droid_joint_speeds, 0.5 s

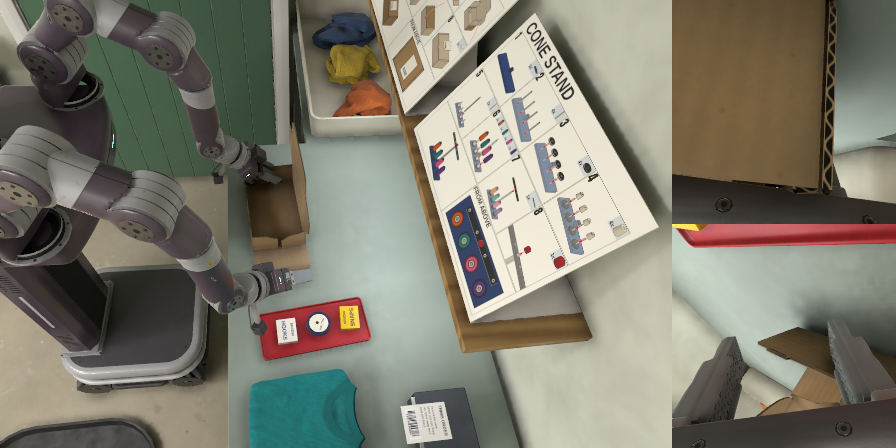R joints 17 44 49 77 -58 -44 -47, 535 -196 61, 63 42 -65, -75 13 -65, 66. L joints -14 39 59 79 22 -41 -3, 501 139 29, 68 9 -73, -10 99 3, 14. Torso joints 752. Base. Camera 509 -706 1075, 11 54 -83, 99 -10 7

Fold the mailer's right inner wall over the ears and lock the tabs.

[-0.22, -0.24, -0.11, 0.37, 0.26, 0.12, 0.90, 0.30, 0.00, 0.00, 0.00, 0.00, 0.00, 0.00, 0.00, 0.90, 0.000, 0.000, 0.000, 0.000]
